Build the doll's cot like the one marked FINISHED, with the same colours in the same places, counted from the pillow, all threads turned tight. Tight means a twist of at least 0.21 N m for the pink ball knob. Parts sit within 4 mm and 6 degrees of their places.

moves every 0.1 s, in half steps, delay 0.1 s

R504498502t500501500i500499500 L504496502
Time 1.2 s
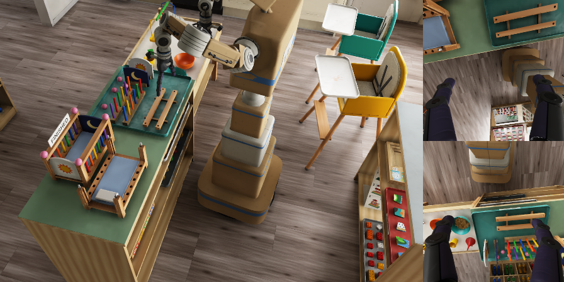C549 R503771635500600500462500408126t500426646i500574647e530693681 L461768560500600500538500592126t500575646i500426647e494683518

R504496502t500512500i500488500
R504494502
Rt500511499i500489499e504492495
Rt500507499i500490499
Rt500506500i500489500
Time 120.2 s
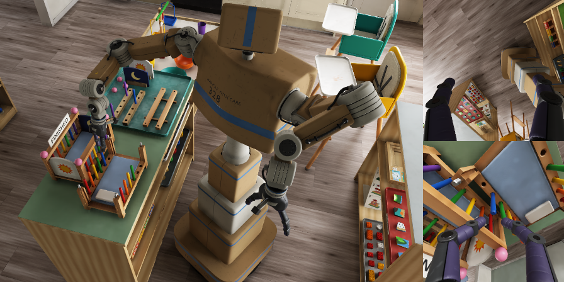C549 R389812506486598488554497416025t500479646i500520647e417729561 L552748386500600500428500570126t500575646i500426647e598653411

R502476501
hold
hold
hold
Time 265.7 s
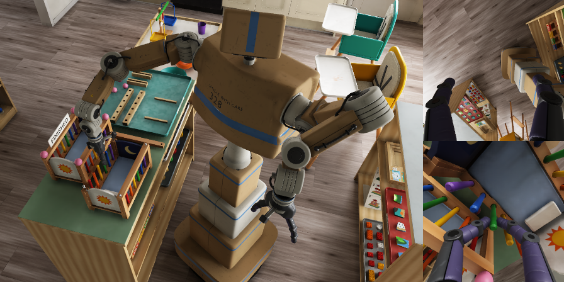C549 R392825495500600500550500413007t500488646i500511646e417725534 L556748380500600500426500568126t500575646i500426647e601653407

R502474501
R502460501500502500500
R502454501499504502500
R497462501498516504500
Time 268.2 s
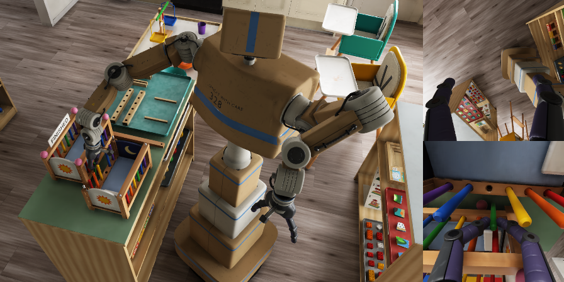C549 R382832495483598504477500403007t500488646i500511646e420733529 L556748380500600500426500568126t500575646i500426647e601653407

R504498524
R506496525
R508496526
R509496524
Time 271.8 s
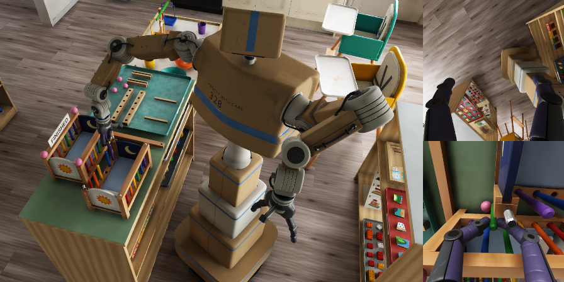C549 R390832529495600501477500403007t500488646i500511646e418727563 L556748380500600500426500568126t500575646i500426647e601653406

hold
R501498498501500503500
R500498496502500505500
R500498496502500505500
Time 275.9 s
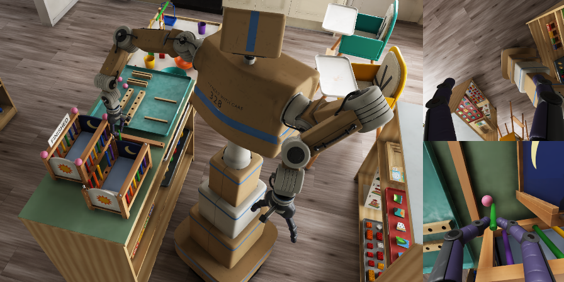C549 R401832545500600500455500411007t500488646i500511646e422724577 L556748380500600500426500568126t500575646i500426647e601653406

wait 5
R503496499
hold
hold
hold
R495486496
R487474490500496500500
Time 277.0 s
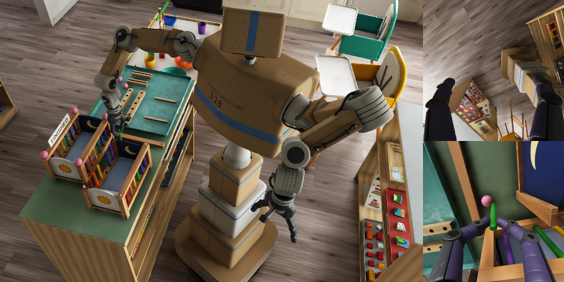C549 R401832545500600500454500411007t500488646i500511646e422724578 L556748380500600500426500568126t500575646i500426647e601653406

R480456482500488500500
R476444475500478500500e492478489
R474438470500472500500e487478481
R472440462500468500500
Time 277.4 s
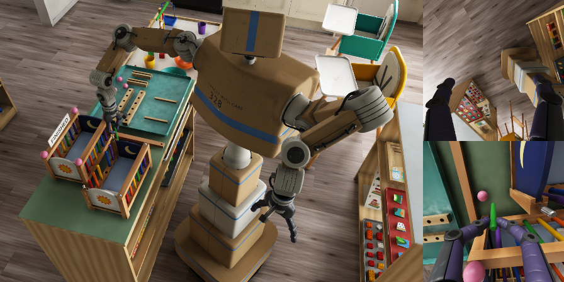C549 R397824541500600500461500408007t500488646i500511646e421721577 L556748380500600500426500568126t500575646i500426647e601653406

R473456445500460500500
R475474426500454500500
R479486415500450500500
R479492413502448501500
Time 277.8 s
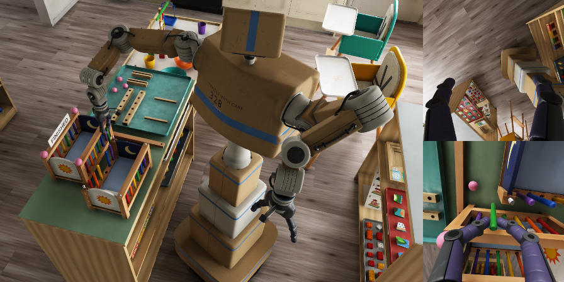C549 R391816530500600499488500401007t500488646i500511646e418719568 L556748380500600500426500568126t500575646i500426647e601653406

R480496411502448501500
R480496411500448500500
R483496414499450502500
R489496417499452502500
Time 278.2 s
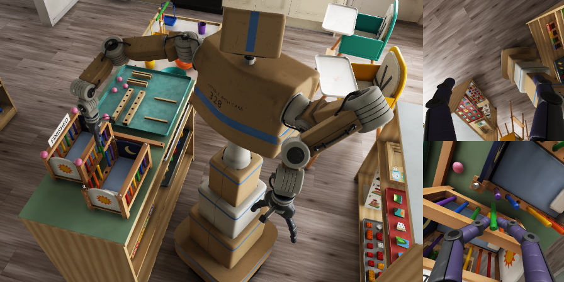C549 R387815512501600500524500403007t500488646i500511646e415721550 L556748380500600500426500568126t500575646i500426647e601653406

R509500434499464502500
R528504451499478502500
R538508472500490500500
R537506482
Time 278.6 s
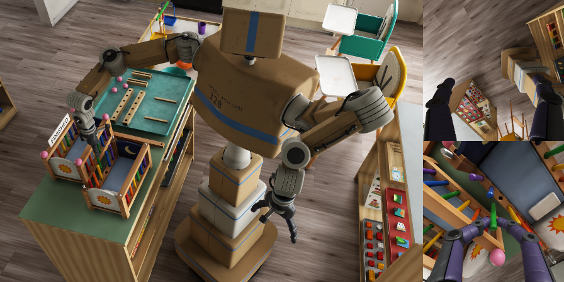C549 R387816497500600500549500413007t500488646i500511646e416722537 L556748379500600500426500568126t500575646i500426647e601653407

R525502494
R512500499
hold
hold
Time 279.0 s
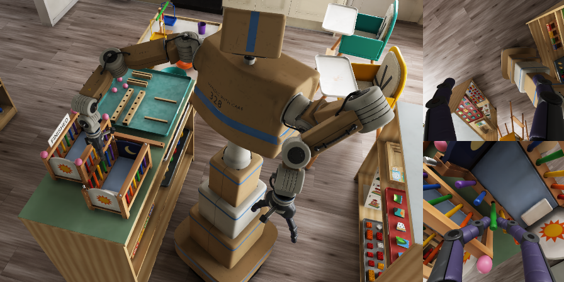C549 R392817495500600500550500414007t500488646i500511646e416723536 L556748380500600500426500568126t500575646i500426647e601653407

hold
hold
R503496504
R502496505
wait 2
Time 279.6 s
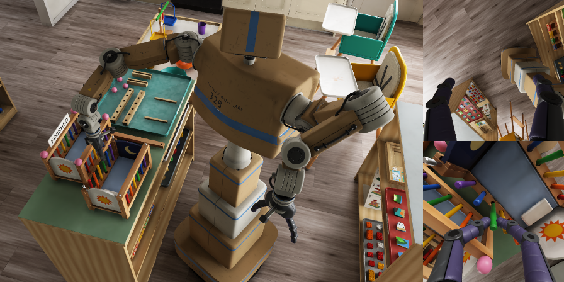C549 R392817495500600500550500413007t500488646i500511646e416723536 L556748380500600500426500568126t500575646i500426647e601653407

hold
R504514502
R503530504498500499500
R503536504
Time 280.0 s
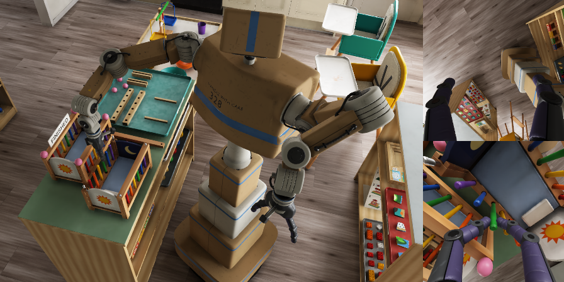C549 R392819495501600500550500413007t500488646i500511646e416723536 L556748380500600500426500568126t500575646i500426647e601653407

R502530501
R502516501
hold
hold
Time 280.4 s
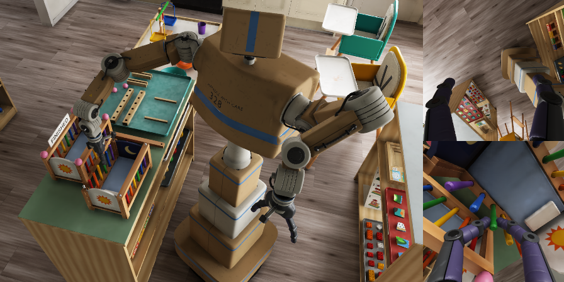C549 R392825495501600499550499413007t500488646i500511646e417727534 L556748380500600500426500568126t500575646i500426647e601653407

R504498502
Rt500507497i500490496
Rt500502499i500497499
Rt500499500i500501500
Rt500497500i500503500
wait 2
R502492501t500495500i500506500
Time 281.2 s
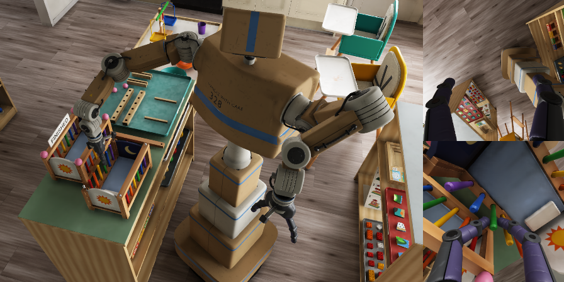C549 R392825495501600499550499413012t500485646i500514646e417727535 L556748380500600500426500568126t500575646i500426647e601653407

R502474501t500494500i500506500e497480501
R504450502t500494500i500506500
R506424507t500493500i500507500
R508414515500504500500
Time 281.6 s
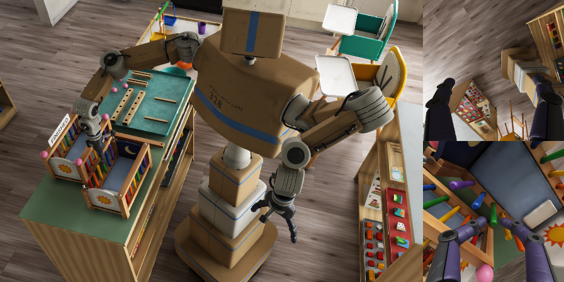C549 R392820495501600499550499413023t500479646i500519646e416723536 L556748380500600500426500568126t500575646i500426647e601653407

R519426544500516500500
R533456575500528500500i500502500
R542484598501536498500
R545504606501538498500
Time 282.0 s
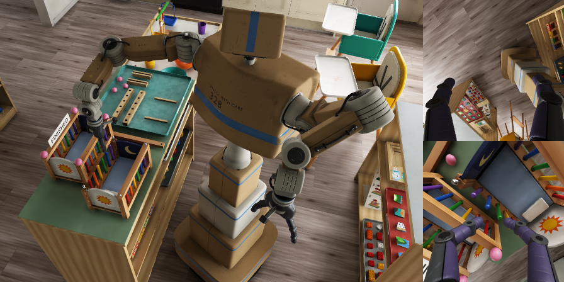C549 R395807504500600499541499409033t500475646i500524646e414717550 L556748379500600500426500568126t500575646i500426647e601653407

R546516608501538498500
R545522606501538498500
R543528600501538498500
R542536598500536500500
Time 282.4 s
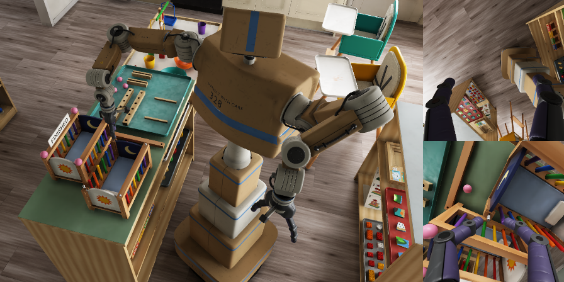C549 R404809525500600499515499401034t500474646i500525646e419717571 L556748380500600500426500568126t500575646i500426647e601653406

R542548598502536501500
R540558592502534501500
R536570579500528500500
R529580565498524499500
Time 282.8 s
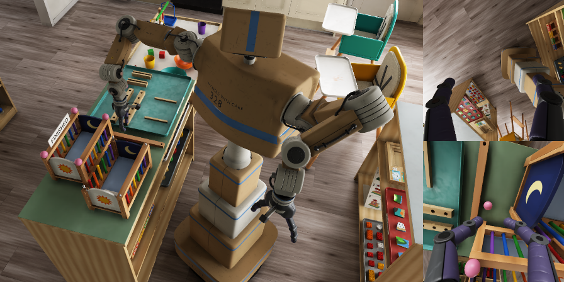C549 R412820545500600500489500401034t500474646i500525646e426716585 L556748380500600500426500568126t500575646i500426647e601653406

R522590548500518500500
R515594534500512500500e489538472
R509576518e487536467
R506552507499502502500
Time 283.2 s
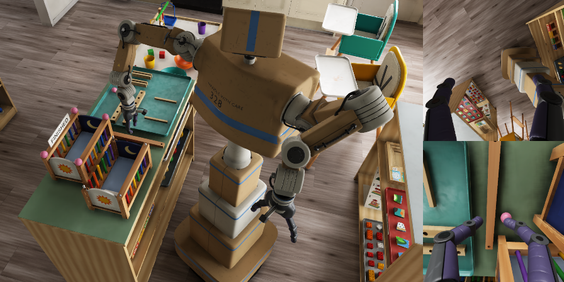C549 R416838556501600500476501403034t500474646i500525646e426722584 L556748380500600500426500568126t500575646i500426647e601653406

R505524503
hold
hold
hold
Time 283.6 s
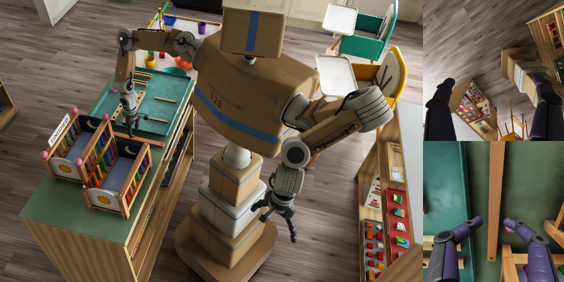C549 R417846557500600500475500403034t500474646i500525646e425726581 L556748380500600500426500568126t500575646i500426647e601653406

hold
hold
R501496498
hold
hold
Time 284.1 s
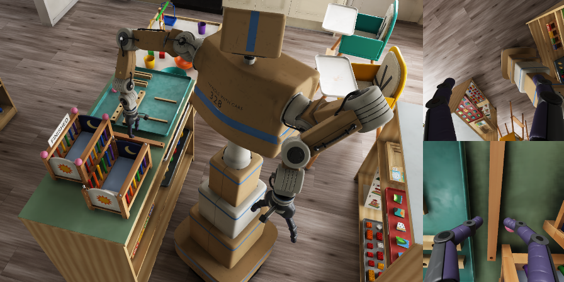C549 R417845556500600500475500403034t500474646i500525646e425726581 L556748380500600500426500568126t500575646i500426647e601653406

R503498499
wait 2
R503514499t500502500i500497500
R505532498t500505499i500492498
R505546498t500502500i500497500
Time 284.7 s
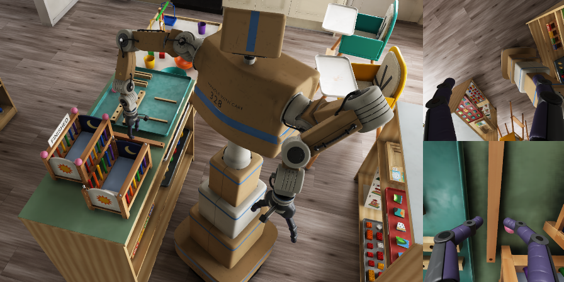C549 R417848556500600500475500403032t500475646i500524646e424727580 L556748380500600500426500568126t500575646i500426647e601653406

R504550500t500506499i500491498
R502538501t500503501i500498501
R502524501t500503501i500497501
R502510501t500502499i500497499
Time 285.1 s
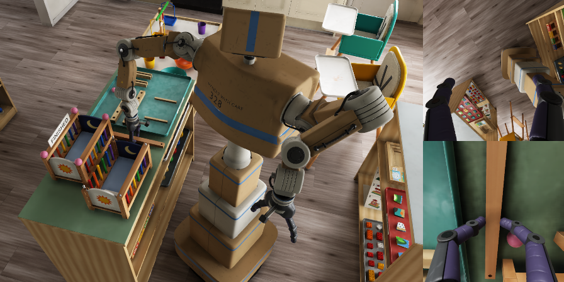C549 R417857556500600500475500403022t500480646i500518646e424734575 L556748380500600500426500568126t500575646i500426647e601653406

Rt500510495i500483493
Rt500518491i500472486
Rt500520491i500471485
Rt500520491i500471485
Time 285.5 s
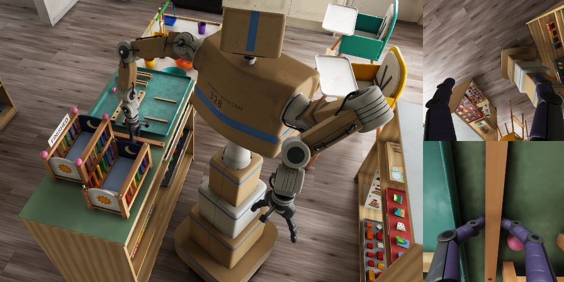C549 R417858556500600500475500403018t500481644i500516645e424735574 L556748380500600500426500568126t500575646i500426647e601653406

Rt500520492
hold
hold
R502484501
R502472501
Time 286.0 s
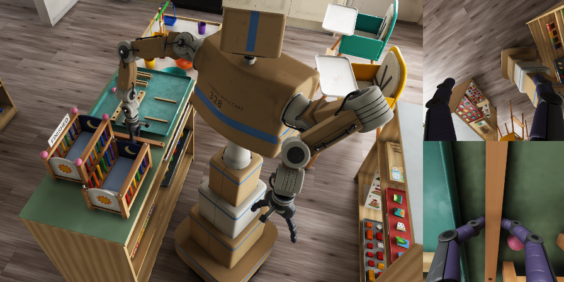C549 R417858556500600500475500403018t500482645i500516645e425735574 L556748380500600500426500568126t500575646i500426647e601653406

R503456504
R504440506
R505418509
R505404509
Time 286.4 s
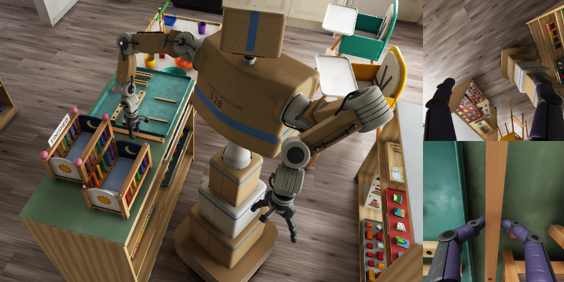C549 R417848557500600500475500403018t500482645i500516645e425729579 L556748380500600500426500568126t500575646i500426647e601653406

R506394510
R505390509
R505386509
R503386504501498498500
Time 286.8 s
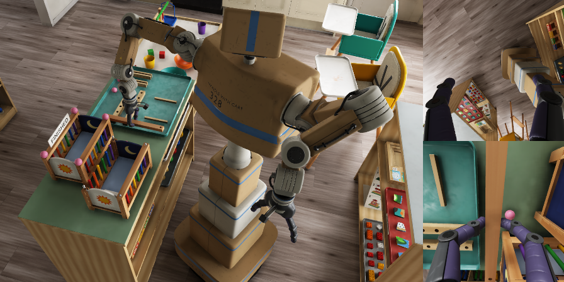C549 R418827559499600500475500403018t500482645i500516645e429716591 L556748380501600500426500568126t500575646i500426647e601653406

R498390486501486498500
R491402463500472500500
R483428432500454500500
R477456409501440498500
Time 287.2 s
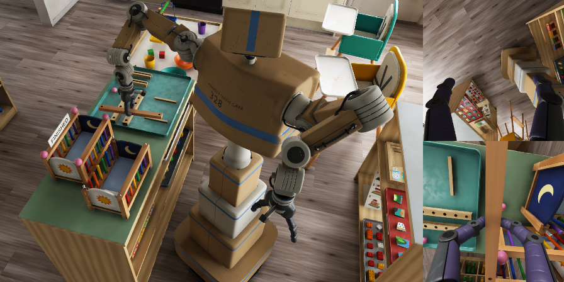C549 R416806554499600500488499401018t500482645i500516645e435709597 L556748380500600500426500568126t500575646i500426647e601653406

R472478396501434498500
R471488389500430500500e436526406
R473494390502430501500
R474496392501432503500
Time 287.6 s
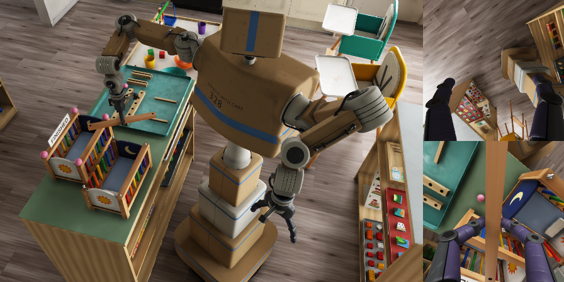C549 R410803533500600500534500406018t500482645i500516645e424714583 L556748380501600500426500568126t500575646i500426647e601653406

R476502391500430500500e459502390
R476504393500432500500e466484384
R471504393499434502500e477480385
R471506393499434502500e486492380
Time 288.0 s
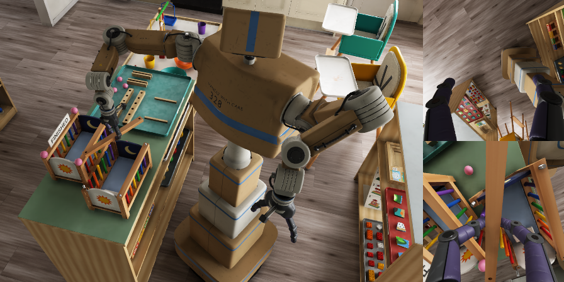C549 R405804511500600501575500433018t500482645i500516645e416714561 L556748380500600500426500568126t500575646i500426647e601653407

R473508399499438502500
R477512409499444502500
R486520440497462501500
R494526471497480501500
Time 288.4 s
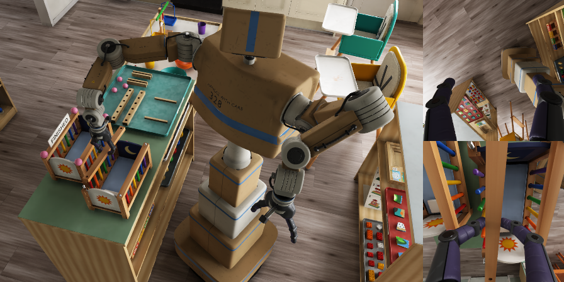C549 R399806490500600500595500470018t500482645i500516645e414713538 L556748380500600500426500568126t500575646i500426647e601652406

R499518493499492502500
hold
hold
R503498504
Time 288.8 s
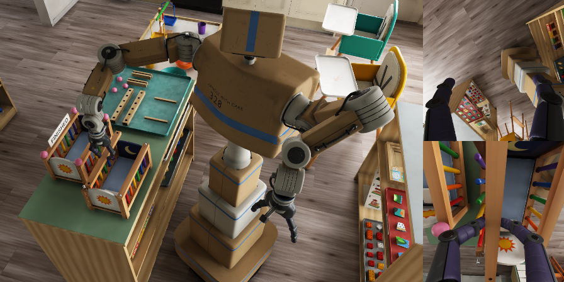C549 R398810488500600500597500475018t500482645i500516645e415716533 L556748380500600500426500568126t500575646i500426647e602652407

hold
hold
hold
R505496504
hold
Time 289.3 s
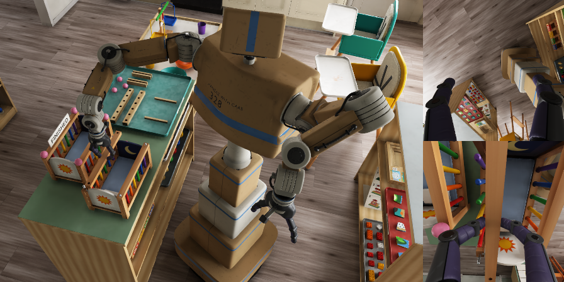C549 R398810488500600500597500475018t500482645i500516645e415716533 L556748380500600500426500568126t500575646i500426647e601652406

hold
hold
R487498505
R471500510
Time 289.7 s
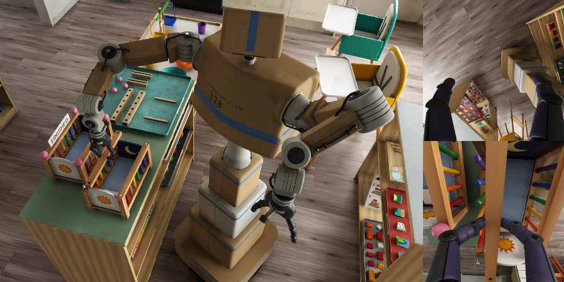C549 R398810489500600500597500475018t500482645i500516645e415716534 L556748380500600500426500568126t500575646i500426647e601652406

R465504512
R468506511
R479510508499500502500
R491512505
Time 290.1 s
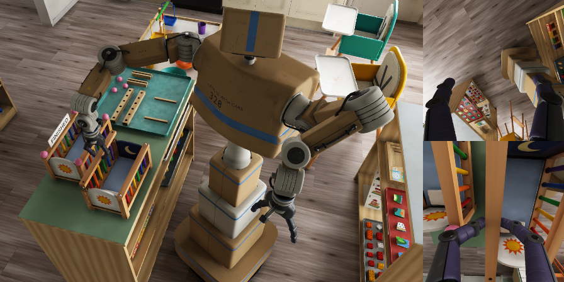C549 R391811490500600500597500475018t500482645i500516645e416716532 L556748380500600500426500568126t500575646i500426647e601652406

R501508503
R504504502
R502502501
R501502503
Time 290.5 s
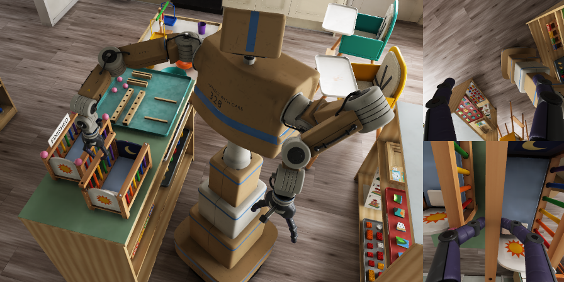C549 R391814491499600500597501475018t500482645i500516645e416718532 L556748380500600500426500568126t500575646i500426647e601652406

R504502502
hold
R506500501
R504500502
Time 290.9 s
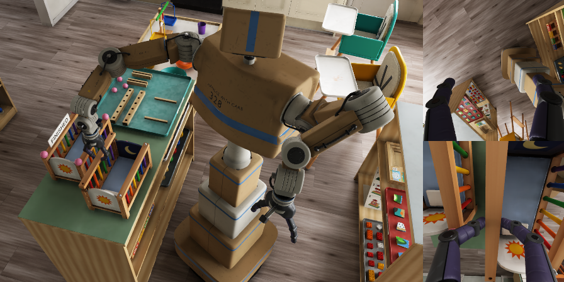C549 R390815491499600500597501475018t500482645i500516645e416718532 L556748380500600500426500568126t500575646i500426647e601652406

R503502504
R501502503
hold
hold
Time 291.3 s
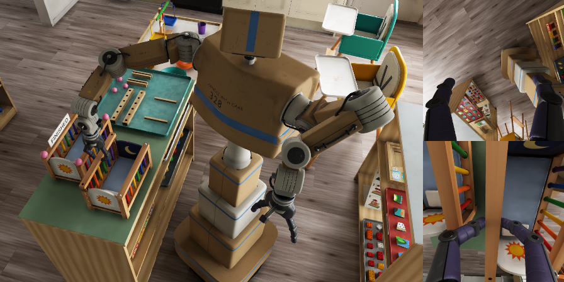C549 R391816491499600500597501475018t500482645i500516645e416719531 L556748380500600500426500568126t500575646i500426647e601652406

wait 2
R504508502
R504520502t500515494i500477490
R504524502t500505498i500492497
R504518502t500499500i500501500
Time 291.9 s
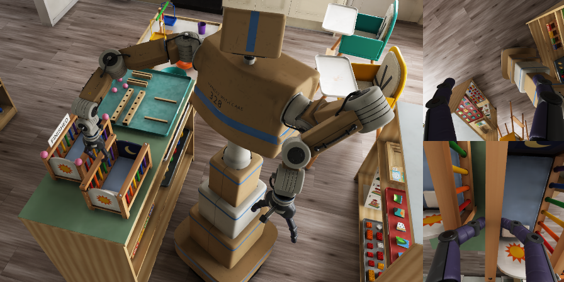C549 R391818491499600500597501475018t500482645i500516645e417721531 L556748380500600500426500568126t500575646i500426647e601652406

R501508503t500497500i500503500
Rt500495500i500505500
R503498504t500493500i500508500
Rt500495501i500508501
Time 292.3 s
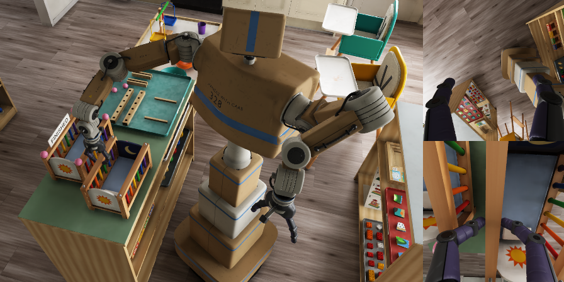C549 R390821491499600500597501475024t500478645i500519646e417722530 L556748380500600500426500568126t500575646i500426647e601652406

R504494502i500505501
R502474501
R503454504t500497500i500503500
R506440512498498499500i500503500
